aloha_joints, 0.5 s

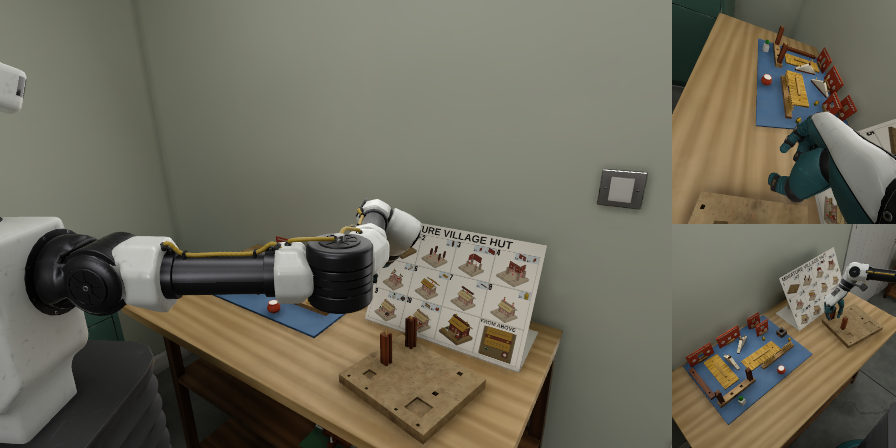R joints 0 89 87 120 -67 -39, 399 -514 160, -16 15 -98, 83 55 -5, 18, tips 15 23 124, 15 70 125, 7 43 74, -10 40 66, -22 39 59. Torso joints 323. Base. Camera -487 -585 665, 94 12 -33, 11 -99 -5
[0.002, 1.549, 1.525, 2.087, -1.165, -0.684, 0.19, 0.015, 0.023, 0.124, 0.015, 0.070, 0.125, 0.007, 0.043, 0.074, -0.010, 0.040, 0.066, -0.022, 0.039, 0.059, 0.323, 0.000, 0.000, 0.000]

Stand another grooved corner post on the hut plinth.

[0.360, 1.051, 1.828, 1.288, -1.403, 0.024, 0.19, 0.015, 0.023, 0.125, 0.015, 0.070, 0.125, 0.007, 0.043, 0.074, -0.010, 0.040, 0.066, -0.021, 0.039, 0.059, 0.323, 0.000, 0.000, 0.000]
